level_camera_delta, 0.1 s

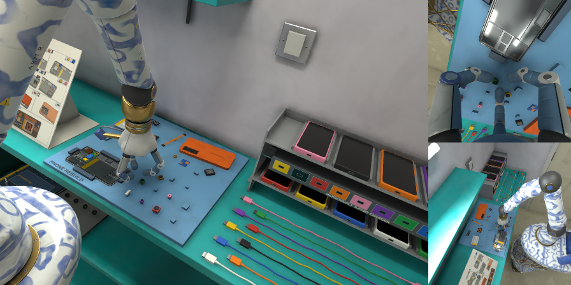R -118 538 574, 0 100 0, 50 0 87, 27, tips 0 -22 132, 18 11 133, -19 11 133. Base. Camera 1375, 10 57 82, 99 -17 0

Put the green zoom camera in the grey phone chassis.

R515503494500493500499t500500501i500500500m500500500 B500500500
